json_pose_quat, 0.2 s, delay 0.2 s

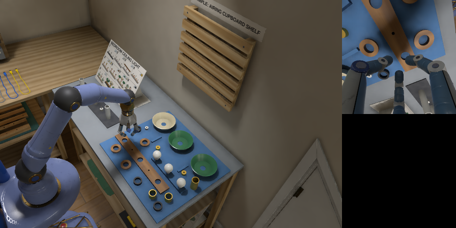R 536 80 116, 0 0 -100, -57 82 0, 27, tips 0 -22 147, 19 11 146, -18 11 147. Base. Camera 100 -765 1200, 46 54 -70, 81 -58 8
{"arm": {"position": [0.536, 0.080, 0.116], "rotation": [0.002, 0.299, -0.954, -0.002], "gripper": 0.027, "thumb": [0.000, -0.022, 0.147], "index": [0.019, 0.011, 0.146], "middle": [-0.018, 0.011, 0.147]}, "base": [0.000, 0.000, 0.000]}

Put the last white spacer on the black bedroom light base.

{"arm": {"position": [0.538, 0.017, 0.079], "rotation": [0.002, 0.295, -0.956, -0.002], "gripper": 0.028, "thumb": [0.000, -0.021, 0.147], "index": [0.019, 0.011, 0.147], "middle": [-0.019, 0.011, 0.147]}}
